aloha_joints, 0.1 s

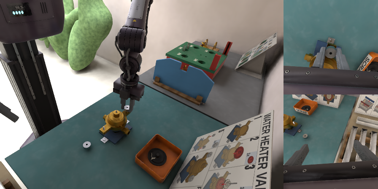R joints -22 127 -44 144 39 -18 -103, 385 -270 194, 74 30 -60, 42 -91 5, 110. L joints 92 27 -113 90 -68 2 77, 492 118 89, -1 0 -100, 97 24 -1, 25. Torso joints 745. Base. Camera 799 -279 548, -42 68 -61, 80 59 11
[1.609, 0.471, -1.967, 1.570, -1.188, 0.039, 1.345, 0.23, -0.385, 2.218, -0.768, 2.511, 0.688, -0.316, -1.797, 1.00, 0.745, 0.000, 0.000, 0.000]

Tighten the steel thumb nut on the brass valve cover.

[1.657, 0.450, -2.039, 1.578, -1.141, 0.079, 0.892, 0.00, -0.384, 2.220, -0.766, 2.512, 0.686, -0.317, -1.794, 1.00, 0.745, 0.000, 0.000, 0.000]
